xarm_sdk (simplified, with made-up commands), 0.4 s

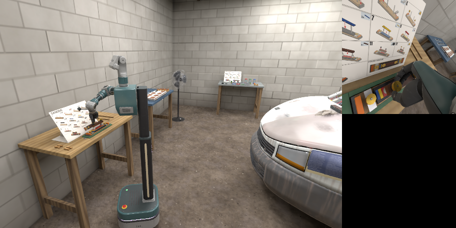R 397 -229 112, -1 0 -100, 21 -98 0, 24, tips 15 27 124, 24 66 125, 6 65 125, -10 42 56, -22 42 51. Base. Camera -141 1486 768, -12 -94 -33, -99 12 0
arm.set_servo_cartesian([396.7, -228.9, 111.6, -179.8, 0.3, 11.9])
arm.set_gripper_position(212)
arm.move_thumb(14.6, 26.9, 124.3)
arm.move_index(23.7, 66.2, 125.3)
arm.move_middle(5.8, 65.4, 125.4)
arm.move_ring(-10.0, 42.4, 56.3)
arm.move_little(-21.8, 41.6, 51.3)
base.move(0.0, 0.0, 0.0)

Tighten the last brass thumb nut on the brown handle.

arm.set_servo_cartesian([394.6, -231.2, 111.8, -179.3, 0.0, 63.2])
arm.set_gripper_position(267)
arm.move_thumb(14.6, 23.9, 124.3)
arm.move_index(23.7, 69.2, 125.3)
arm.move_middle(5.8, 68.4, 125.4)
arm.move_ring(-10.0, 41.4, 60.3)
arm.move_little(-21.8, 40.6, 54.3)
